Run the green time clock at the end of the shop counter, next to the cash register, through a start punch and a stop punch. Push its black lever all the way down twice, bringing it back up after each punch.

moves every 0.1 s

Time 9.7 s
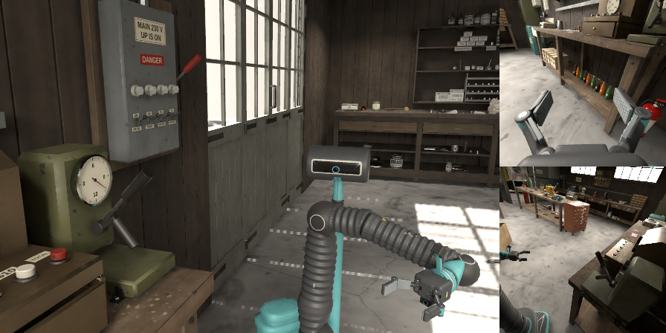C512 R583619457416507446445490583096e555600545

hold
R500497500
R500491500e500492500
R500484500e500483500
R500477500e500478500
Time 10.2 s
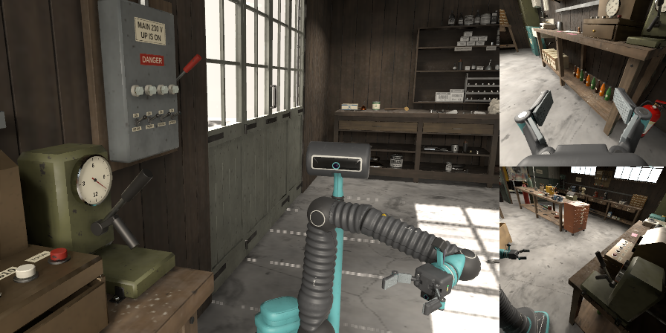C512 R583614457416507446445490583096e555597545

R500474500e499478500
R500475500e499478501
R500477500e500478500
R500479500e500478500
R499478500e500478500
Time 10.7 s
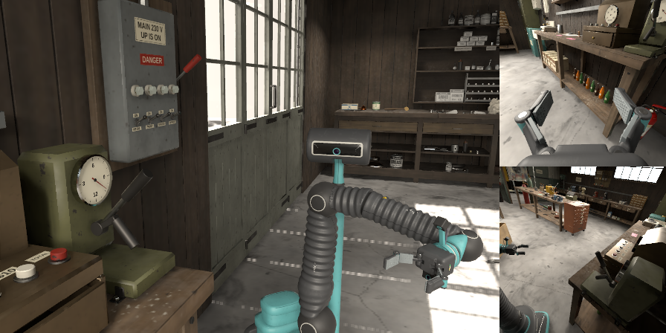C512 R583603457416507446445490583096e555585545

R500479500e500478500
R500483500e501478500
R500491500e501485499
hold
hold
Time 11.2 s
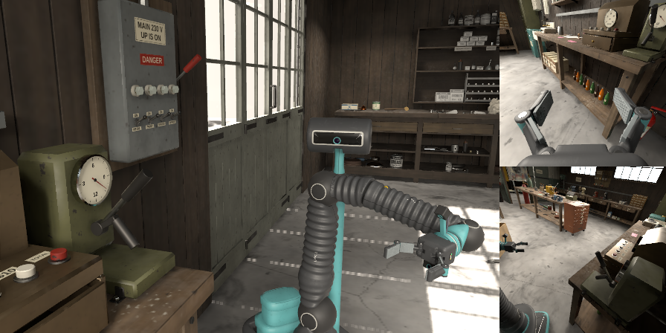C512 R583596457416507446445490583096e555577545

hold
hold
R487495501497502497500
R473489502494504493500
R459484503491505490500
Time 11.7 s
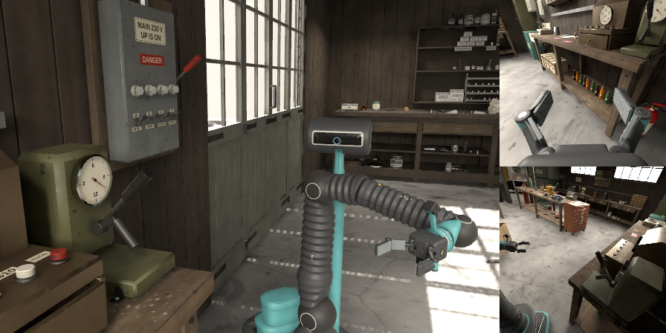C512 R576593458415509448448498585096e552577547

R454481503489506488500
R450479505488507488500
R450479505489507488500
R450479505489507488500
R451478506489507489500
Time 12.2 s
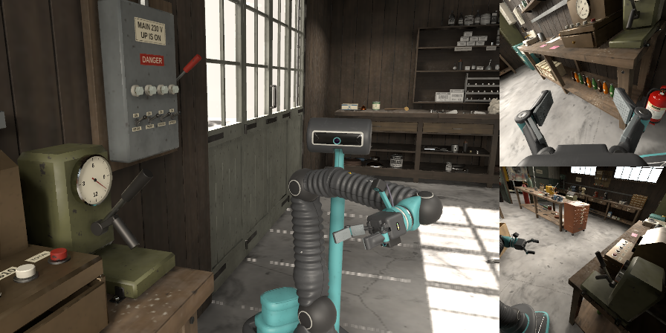C512 R550583460412519456462526589096e542578559

R451478506489506489500
R450478506489506489500
R450478507489506489500
R451477507489506489500
R451477507489506489500
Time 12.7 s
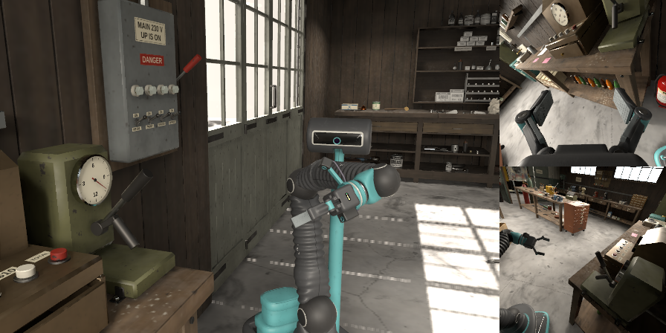C512 R524571463412529462479549585096e542580572

R451478507489507489500
R451478507489507488500
R452478507489506488500
R452478508489506489500
R451478508488507489500
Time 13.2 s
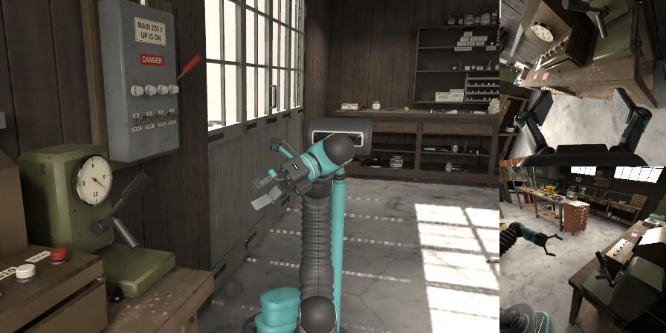C512 R498560467415540466502567574096e553580574

R451478507488507488500
R451479508488507487500
R452480508488507487500
R454481508487508488500
R457483507487508488500
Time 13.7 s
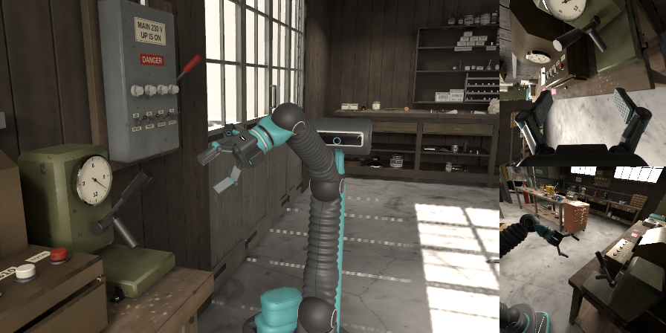C512 R473550472422552466528578556096e559578559

R459485507488508488500
R462487507488508487500
R466488507488507487500
R470490506488507488500
R473493506488508488500
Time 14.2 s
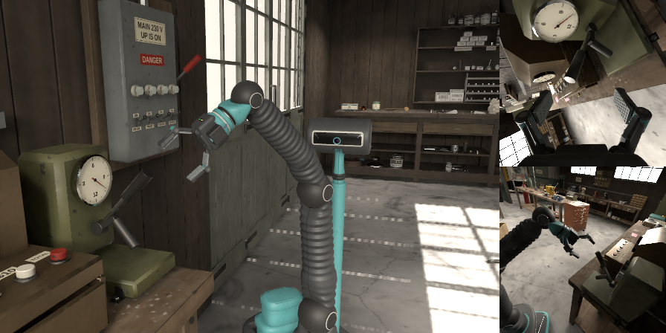C512 R457544475430561463551579535096e547577542

R477496506488508487500
R481498505488507488500
R487499504490506490500
R492500503493505493500
R496500501496503496500
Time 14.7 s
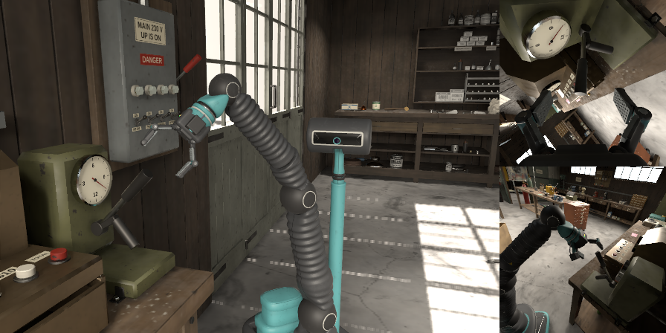C512 R448543477439567459569571513096e533579534

hold
R500500500
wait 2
R495504496501500500488
R490510491501500499475
R484516486502500497500
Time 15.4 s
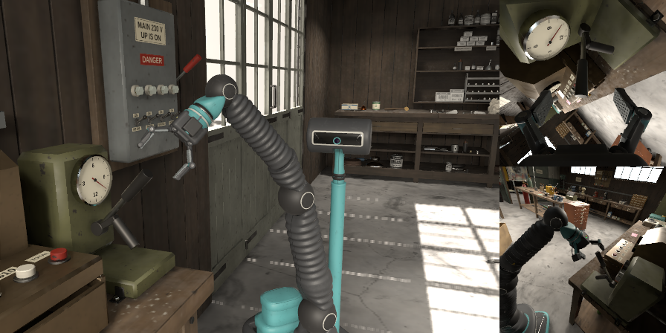C512 R446545476439568459570570513096e531580533

R482518485502500497462
R482519485502500497500
R485516488502500497464
R488513491502500497500
R492510494
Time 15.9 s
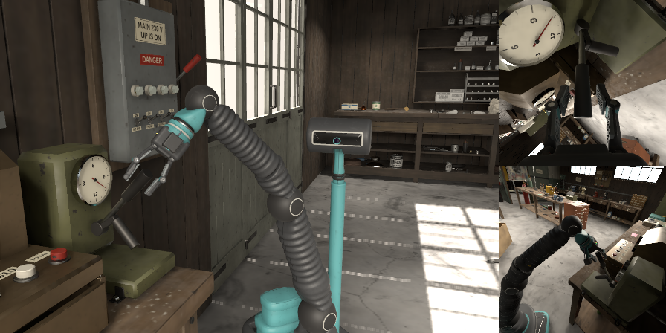C512 R438553469443573462574566515046e523583527

R497505498
hold
hold
R500500500500500500470
hold
hold
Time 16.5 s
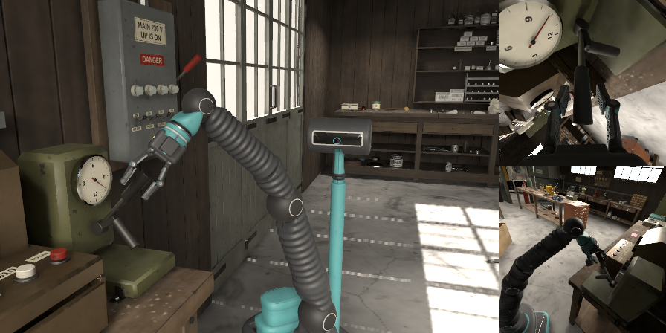C512 R437555468444573462574565516045e523583527

hold
hold
hold
hold
hold
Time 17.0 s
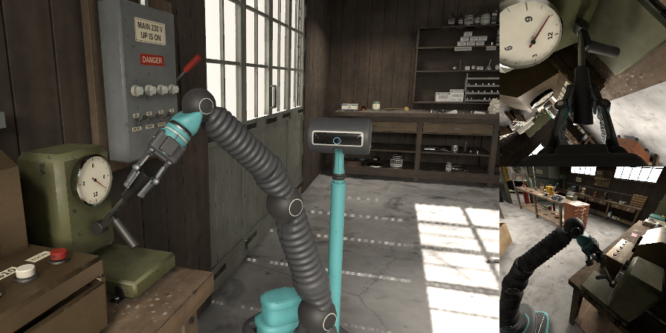C512 R437555468444573462574565516025e523583527

R504504499502500504500
R508510497503500509500
R512516496505500514500
R513520495506500516500
R513523495507499518500
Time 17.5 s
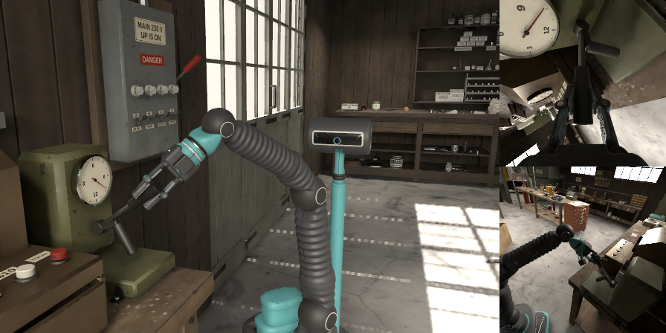C512 R442562466428562468559578521025e541578537

R512525496507499518500
R511526497506499518500
R509526498506499518500
R506524498506499516500
R504521499505499514500
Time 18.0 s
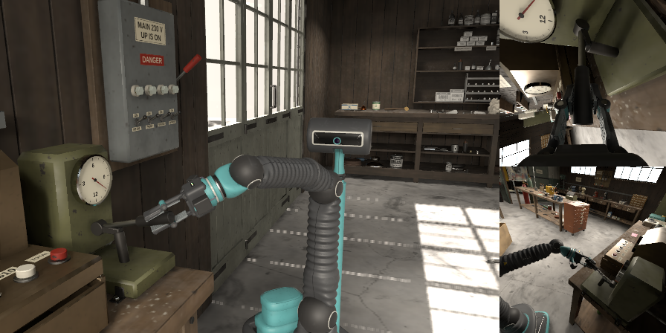C512 R446575465412539474531590531025e556577551

R503517500504499511500
R502512500503499508500
R501506500
R500502501
R499497501499499497500
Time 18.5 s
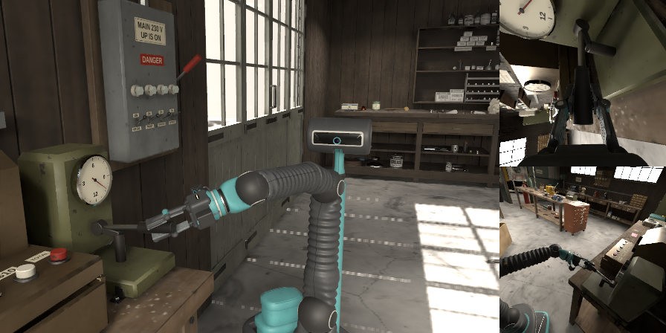C512 R447578464409533475523591534025e557577554

R498490502497499493500
R496481502494500487500
R494476503493501484500
R492474504493501482500
R490474504493501482500
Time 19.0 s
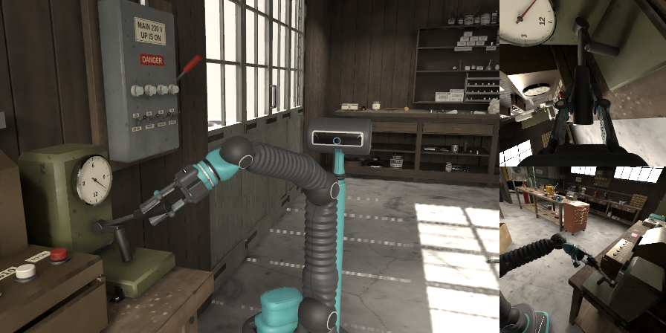C512 R444567465421554470547584527025e552577547

R488475505493502482500
R487476505493502482500
R487479505493502484500
R487482505494502486500
R489486504495502489500
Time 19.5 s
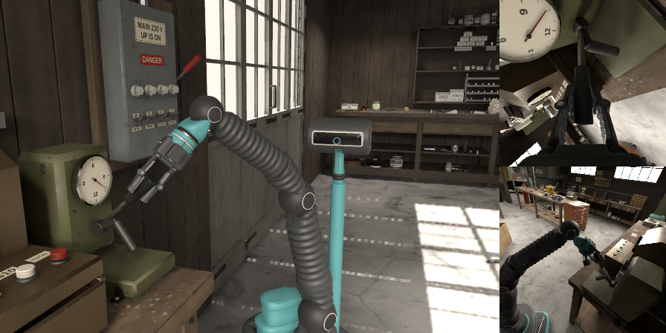C512 R439557467439570463569570519025e532580532

R492491503497502492500
R499500500500502500500
R506508498502502508500
R512516496505501515500
R514521495506501517500
